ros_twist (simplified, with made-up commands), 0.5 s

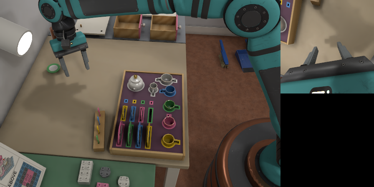R 866 -119 81, -16 22 -96, 82 57 0, 64. Camera 560 504 731, 8 -64 -77, -99 -12 0

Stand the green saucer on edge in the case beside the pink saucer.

twist: {linear: {x: 0.186, y: -0.101, z: -0.052}, angular: {x: 0.32, y: 0.11, z: -0.75}}
gripper: {position: 0.064}
